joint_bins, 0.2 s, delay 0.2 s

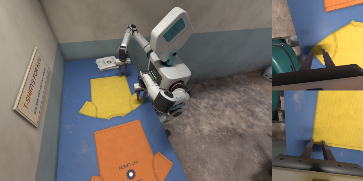R joints 136 62 -125 132 -71 82 -24, 326 -254 43, 0 0 -100, 100 -7 0, 38. L joints 124 24 -104 132 115 -71 6, 262 67 42, -1 0 -100, 100 -6 -1, 40. Torso joints 206. Base. Camera 564 619 858, -27 -60 -76, -94 33 8

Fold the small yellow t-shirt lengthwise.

122 129 128 130 123 126 128 76 125 126 125 130 122 131 132 80 128 128 128 128
